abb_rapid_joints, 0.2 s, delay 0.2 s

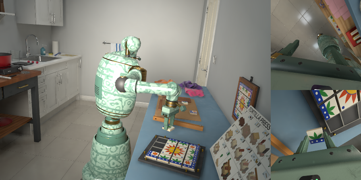R joints 101 140 -88 99 -126 112 -12, 73 -676 70, 0 0 -100, -91 -41 0, 49. L joints 118 86 -80 138 160 -134 106, 320 339 166, 0 0 -100, 0 -100 0, 110. Torso joints 248. Base. Camera -612 -1573 569, 44 86 -26, 90 -44 7
T_ROB_R: MoveAbsJ [101.4,139.7,-87.7,98.8,-126.0,112.4,-11.6], vmax, fine, tool0;
T_ROB_R: g_MoveTo 48.9;
T_ROB_L: MoveAbsJ [118.0,85.6,-80.4,138.2,160.4,-134.3,105.6], vmax, fine, tool0;
T_ROB_L: g_MoveTo 110.0;
Set_torso [247.9];
Set_base [0.0,0.0,0.0];

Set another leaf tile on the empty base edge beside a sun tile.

T_ROB_R: MoveAbsJ [98.7,138.7,-90.4,79.2,-121.4,106.7,-37.6], vmax, fine, tool0;
T_ROB_R: g_MoveTo 39.1;
T_ROB_L: MoveAbsJ [117.9,85.6,-80.5,138.2,160.2,-134.2,105.5], vmax, fine, tool0;
